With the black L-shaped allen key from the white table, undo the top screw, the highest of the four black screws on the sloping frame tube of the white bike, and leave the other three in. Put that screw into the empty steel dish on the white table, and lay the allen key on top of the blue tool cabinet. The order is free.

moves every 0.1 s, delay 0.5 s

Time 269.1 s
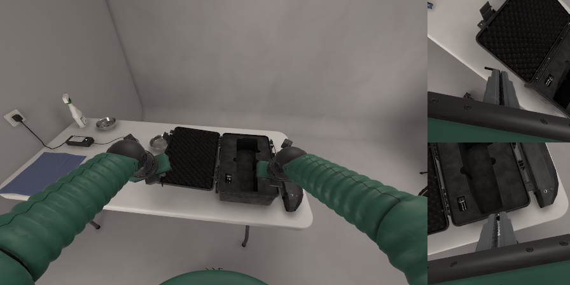C544 R553638347508589545599499483007e564547246 L455626342497588547594487531003e454546235 E500544

B513550565
B513552569
B513549568
B512544562
B510537552
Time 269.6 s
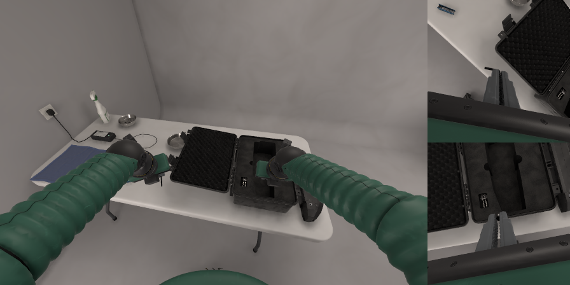C544 R549639347506589545599502483007e554547247 L451626342494588547594489532003e444546235 E500544

B507528539
R505499498 B505516524
B503507510
B506505508
B515509516
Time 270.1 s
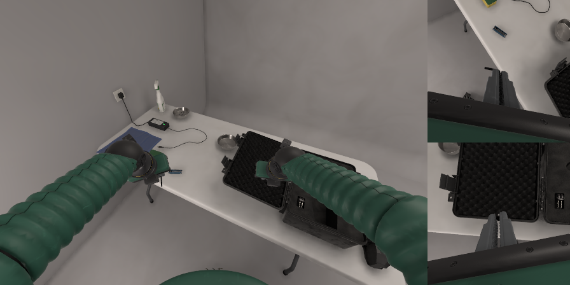C544 R552638347508589544599499483007e564547244 L454627342496588547594487531003e454546234 E500544

B525516527
B534523536
B541529545
B546533552
B550536557
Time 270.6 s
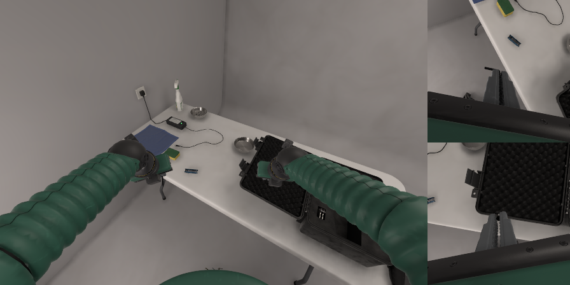C544 R552638348507589545599501483007e560547246 L454626342495588547594488531003e450546235 E500544

B553537560
B554537561
B553536560
B550535557
B546532552
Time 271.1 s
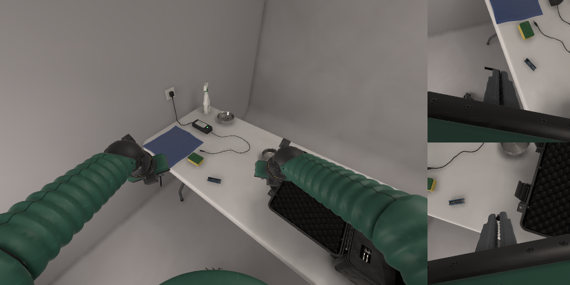C544 R550639347507589545599500483007e560547242 L452626342496588547594488532003e450546233 E500544

B541528546
B534523538
B526517529
B516511519
B507505508
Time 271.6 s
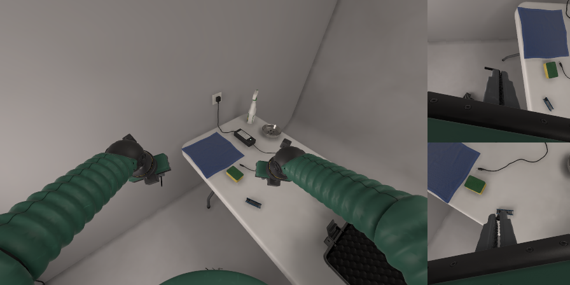C544 R551639347508589544599500483007e559547245 L453626342496588547594488532003e449546233 E500544

hold
hold
hold
hold
hold
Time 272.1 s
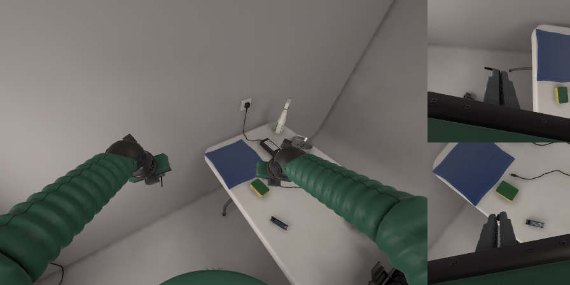C544 R552639347508589544599499483007e562547244 L454627341496588547594487531003e452546232 E500544

hold
hold
L500498498
hold
hold
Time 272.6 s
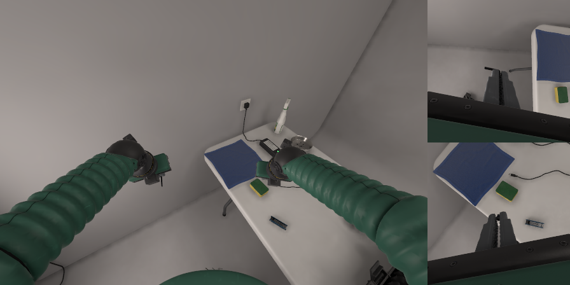C544 R551639347507589545599500483007e559547246 L453626342496588547594488532003e449546234 E500544

hold
Re507501501
Re513502502
Re516503503
R504500500500501500500e515503504
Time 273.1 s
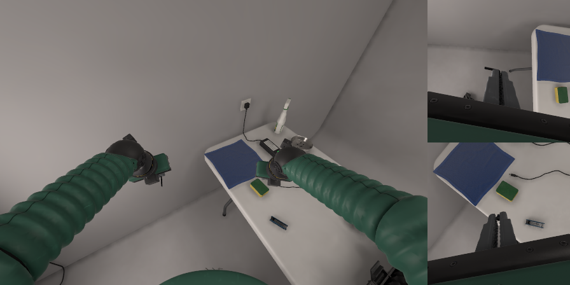C544 R551639347507589545599500483007e559547246 L453626342496588547594488531003e450546234 E500544

R521509505500504500500e504501508
R540517511501508500500e497501515
R553522515501511500500e508504520
R558524515501512499500e522509523
R562526512501512499500
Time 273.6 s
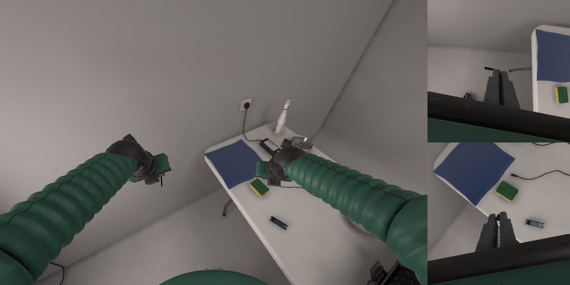C544 R552639347507589545599500483007e564547247 L453626342496588547594488531003e450546234 E500544

R563525508502512499500
R564525504502512499500
R564524501501512499500e527515514
R564523498501512499500e527516512
R564523494501512499500e525516509
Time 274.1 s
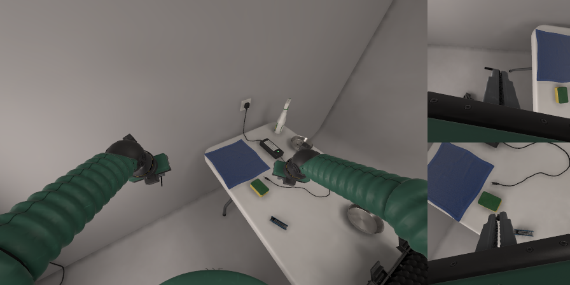C544 R575649354514589543595500468007e570550255 L453626342496588547594488531003e450546234 E500544

R564523490501511499500e524516507
R563522487501511499500e524517505
R563522484501511499500e523517503
R562522481501511498500e523518502
R561521478501511498500
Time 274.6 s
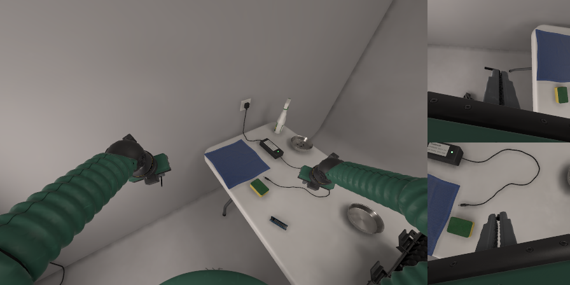C544 R607663356523589540586501449007e584558263 L453626342496588547594488531003e449546234 E500544

R560520474501511499500
R559520472501511499500
R558520469501510499500
R557520468501510499500e524524490
R556519467501510499500e524526488
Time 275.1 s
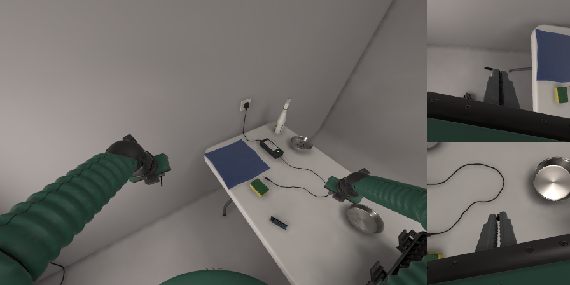C544 R639676349532588535575500434007e597567266 L453626342496588547594488531003e449546234 E500544

R540513475501508499500e517520492
R518505488
R503498497
hold
hold
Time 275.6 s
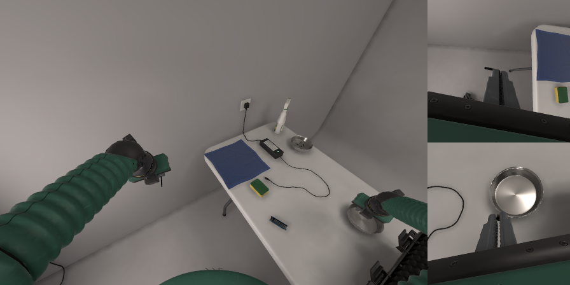C544 R669688334538588530562500421007e609578263 L453626342496588547594488531003e449546234 E500544

hold
R510509505
R521520512
R524527515501500499500
R522526514
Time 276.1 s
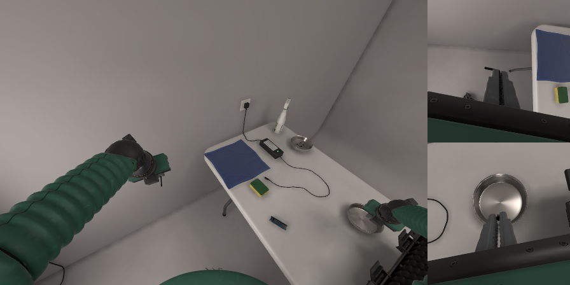C544 R677691330540587528558500418007e613583261 L453626342496588547594488531003e449546234 E500544

R516524510
R510523506
R505522503
R502521502
R500517501
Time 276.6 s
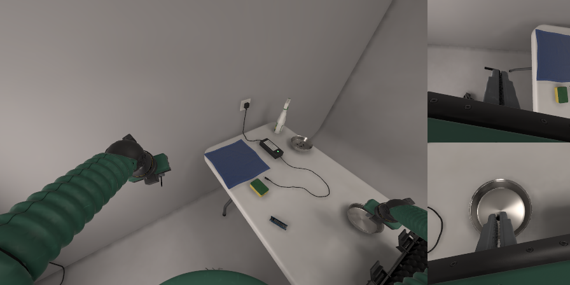C544 R684700334540587528558500418007e617593263 L453626342496588547594488531003e449546234 E500544

R500512500
R500508499
R499506499
hold
R499499499
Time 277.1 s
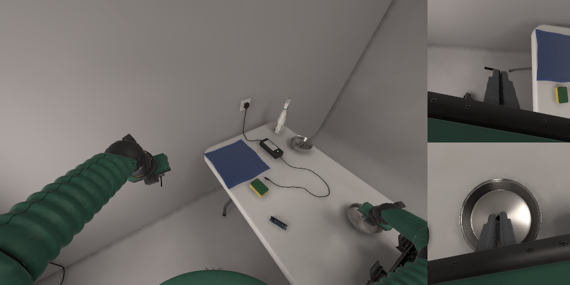C544 R689712337541587529558500418007e620606268 L453626342496588547594488531003e449546234 E500544

R499499499
hold
hold
R499499499500501500517
hold
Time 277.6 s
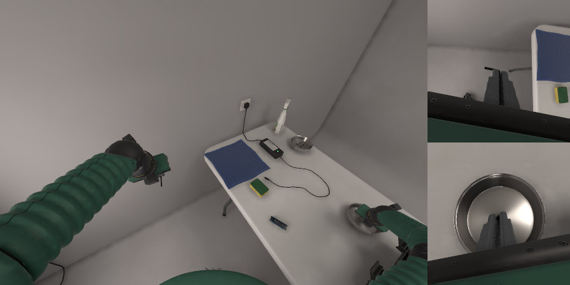C544 R689717338541586529558500418007e621610270 L453626342496588547594488531003e449546234 E500544

R499499499500500500500
hold
hold
hold
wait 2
R497487498e500492495
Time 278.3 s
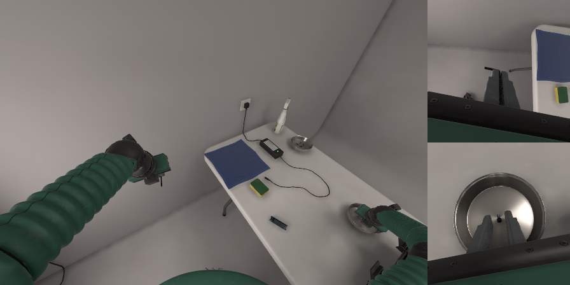C544 R689717337541587529557500418024e621610270 L453626342496588547594488531003e449546234 E500544

R493468495e498475489
R490452493e495463486
R488447492e492461485
R484447496500499500509e489462485
R478448501500497500500
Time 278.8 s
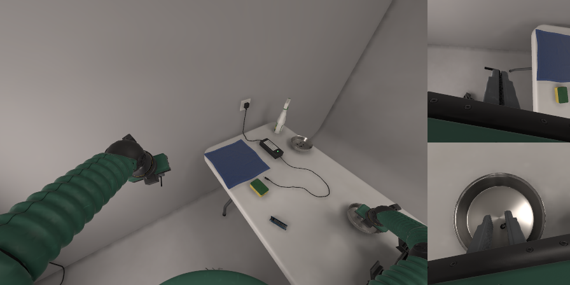C544 R689717337541587529557500418024e621610270 L453626342496588547594488531003e449546234 E500544

R467453510500495501523
R456460519499492501500
R447468527499490500528
R442475532500488500500e482479506
R439479533500488501528e484483506
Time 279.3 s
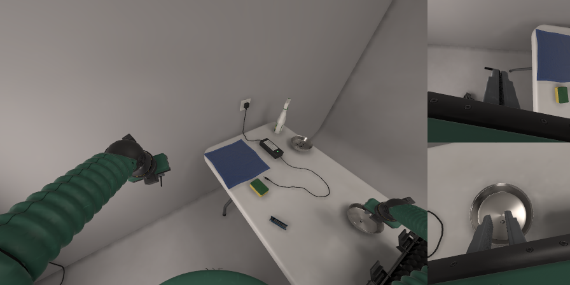C544 R684695335542586529558500418029e617592264 L453626342496588547594488532003e449546234 E500544

R438479532500488501500e483485507
R437479530500487501517e482485508
R436479527500487500500e482486506
R435479523500487500504
R434479519500487501500
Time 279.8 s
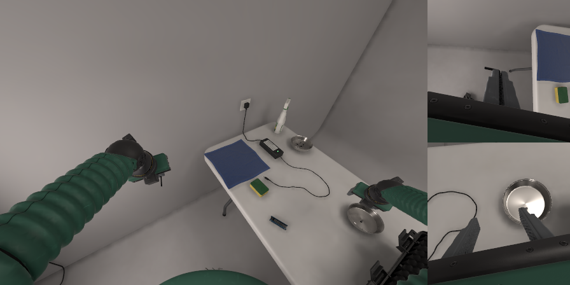C544 R665678344538586534567500426073e606575263 L453626342496588547594488532003e449546234 E500544

R433479515500487501500
R432479512500487500500e482487500
R432478509500486500500
R431478506500486501500
R431477502500486501500
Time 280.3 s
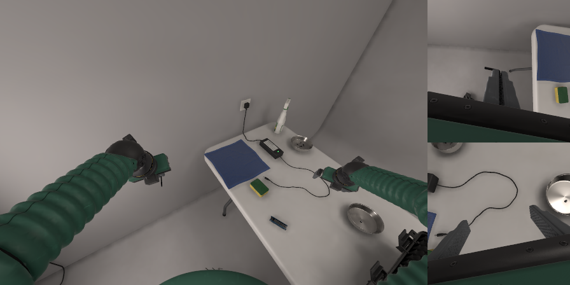C544 R630667361528586542583500445109e596567267 L453626342496588547594488532003e449546234 E500544

R431477498500486501500e483489494
R432477494500486500500e484490492
R433477491500486500500
R433476487500485501500
R434476483499485501500
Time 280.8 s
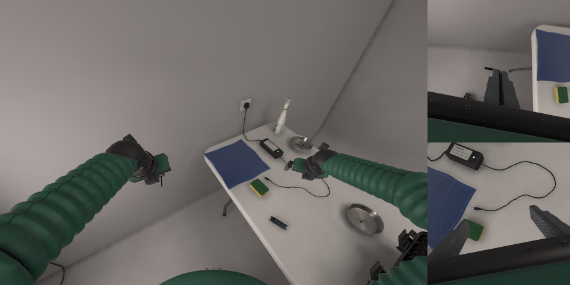C544 R595657367517586547594500466109e586559266 L453626342496588547594488531003e449546234 E500544

R436476479499485501500e488493485
R436475475500485501500e493495484
R439475471500484501500e499497484
R441475468500484501500e505499487
R442474466500484501500e510501491
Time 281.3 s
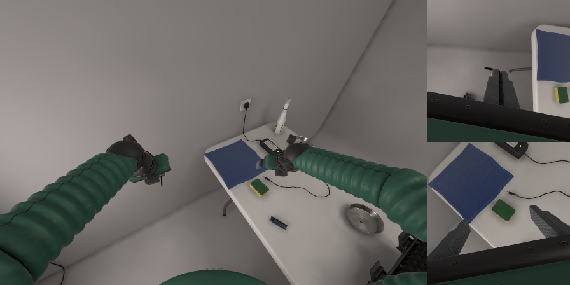C544 R560645364505586550600499491109e575553261 L453626342496588547594488532003e450546234 E500544

R443473464499484501500
R455479471499487501500
R477488485
R494495496500498501500
R500498499
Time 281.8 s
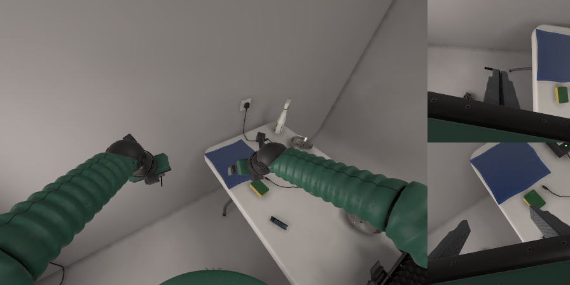C544 R528634350492586550598499518109e571550252 L453626342496588547594488531003e450546234 E500544

hold
hold
R500498499 B499500499
B492500492
B479499479
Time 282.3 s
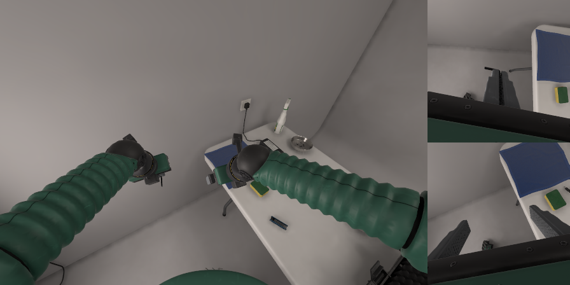C544 R510626340483587547594500534109e574550252 L453626342496588547594488531003e450546235 E500544

B464499464
B452500452
B445500445
B442500442
B445500444
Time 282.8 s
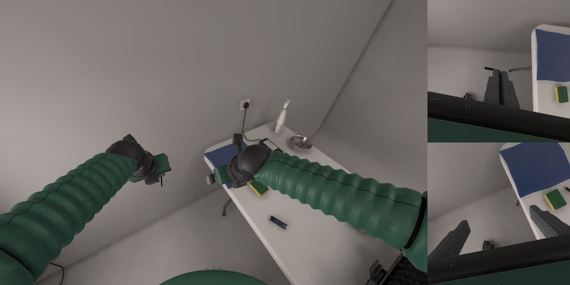C544 R510626339483587547594500534109e575550250 L453627342496588547594488531003e450546233 E500544

B452500451
B462500462
B476499476
B489499489
B490497489
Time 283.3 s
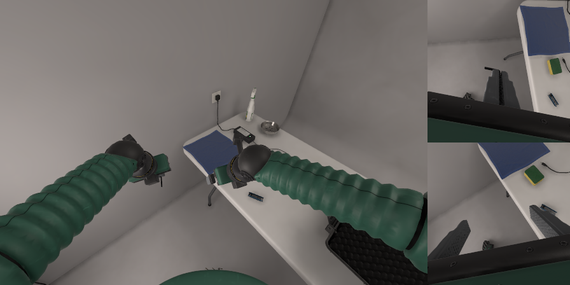C544 R510626339482586547594500535109e574551252 L453626342495588547594488531003e449546235 E500544

B480493478
B466488464
B454484453
B447482446
B445482444
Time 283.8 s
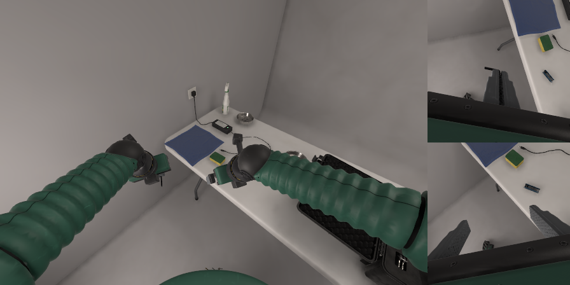C544 R510625340482586548594500535109e574551254 L453626343496588548594488531003e450546237 E500544

B447484446
B453486452
B464489462
B477493476
B491498490
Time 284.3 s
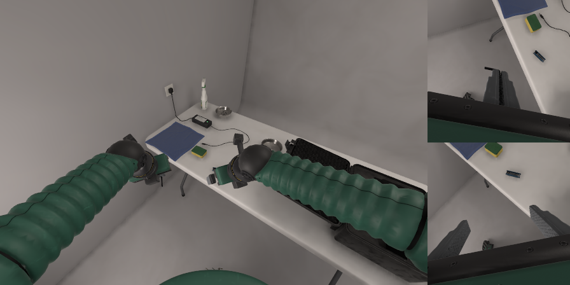C544 R511626339483587547594500534109e578551246 L454626341496588547594488531003e453546231 E500544

hold
hold
hold
hold
hold
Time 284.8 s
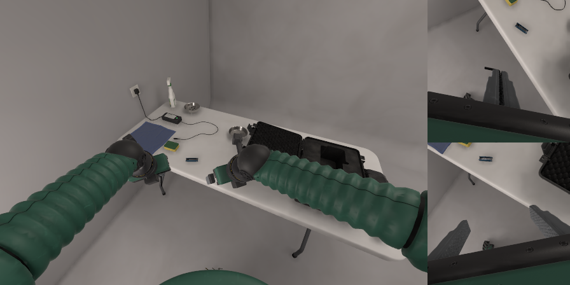C544 R509625340482586547594500535109e572551254 L452626343495588547594488532003e448546237 E500544

hold
hold
hold
hold
hold
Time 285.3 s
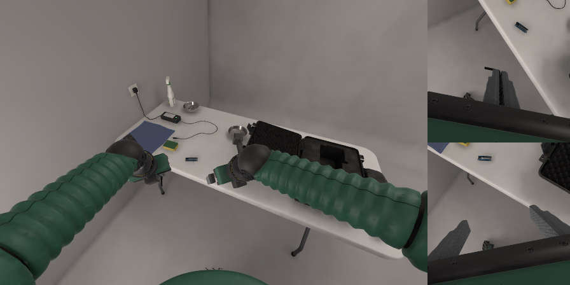C544 R511626340483587547594500534109e575550251 L453627342496588547594488531003e450546234 E500544

B497497496
B489491486
B478483474
B467475462
B459469452
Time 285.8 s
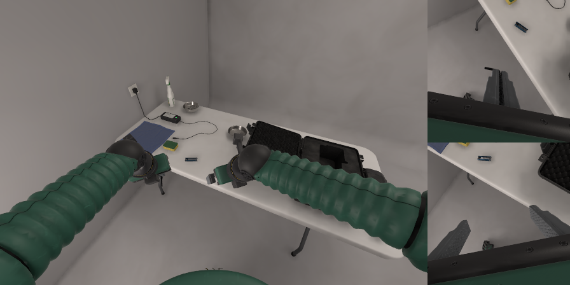C544 R510626340483587547594500534109e574550251 L453626342496588547594488531003e450546234 E500544

B454465446
B452464444
B453465445
B456469449
B463474457
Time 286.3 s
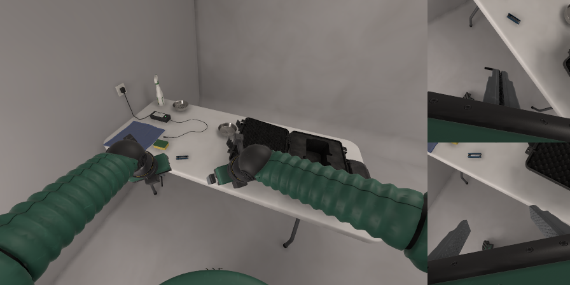C544 R512626339483587547594500534109e578551249 L455627341497589546594487531003e453546232 E500544

B473480467
B484487480
B493494491
B495492490
B489481479
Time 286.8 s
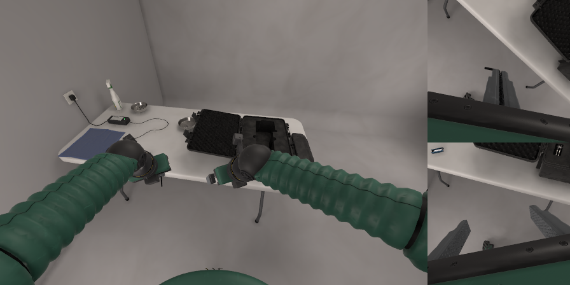C544 R510626340482586547594501535109e573551252 L452626342495588547594488532003e448546235 E500544

B481469466
B474459455
B470452448
B467449444
B467451443
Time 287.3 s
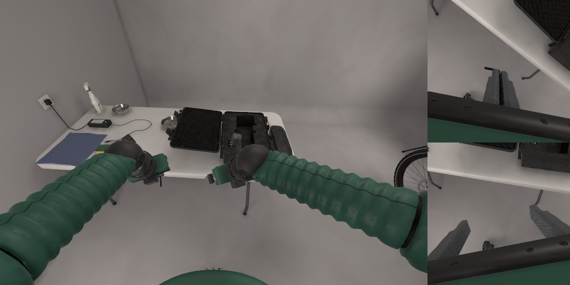C544 R509626340482586547594500535109e573550251 L452626342496588547594488531003e449546235 E500544

B469455446
B473462453
B479470463
B486480476
B494490489
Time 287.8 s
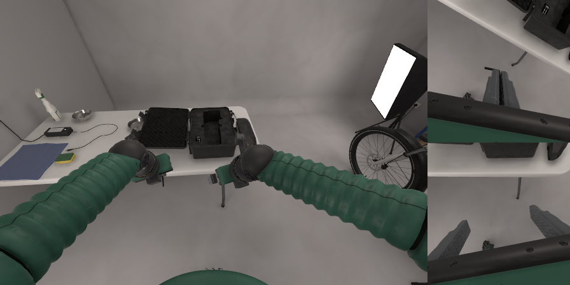C544 R512626339482586547594501534109e576551251 L455626342495588547594488531003e450546234 E500544

B498492492
B497482482
B493468469
B490455457
B488446449
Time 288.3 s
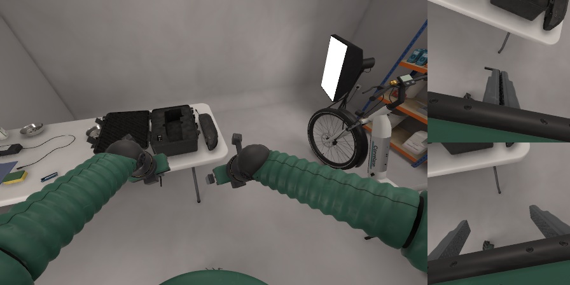C544 R509626340482586547594501535109e572550252 L452626342495588547594488532003e448546235 E500544

B487442444
B486442442
B486446444
B488453451
B490463460
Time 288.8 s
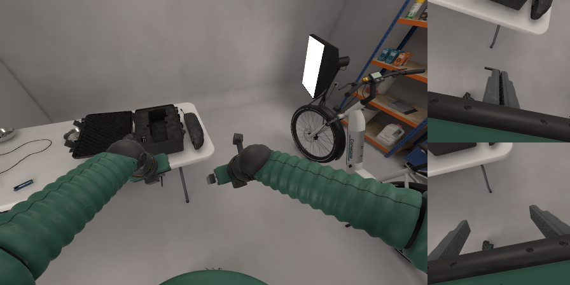C544 R513626339484587547594499534109e581551251 L456627342497588547594486531003e456546234 E500544

B493474472
B497487486
B500492492
B503485486
B505471473
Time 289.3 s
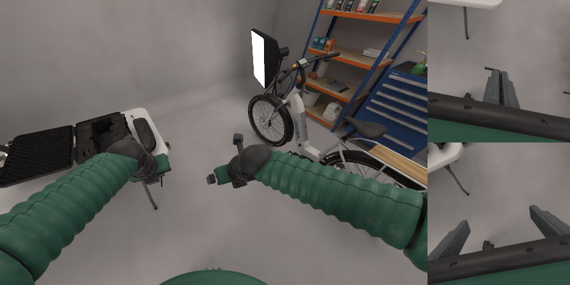C544 R509626339482586547594501535109e572551251 L452626342495588547594489532003e447546234 E500544

B506457461
B506446451
B506440445
B507439443
B507443445
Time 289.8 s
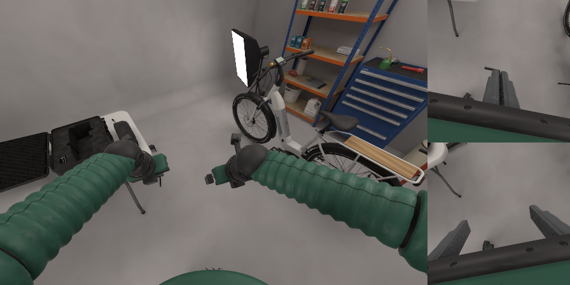C544 R510626340483587547594499535109e575550252 L453627342496588547594487532003e451546235 E500544

B506449450
B504458459
B503470470
B502483483
B502492491
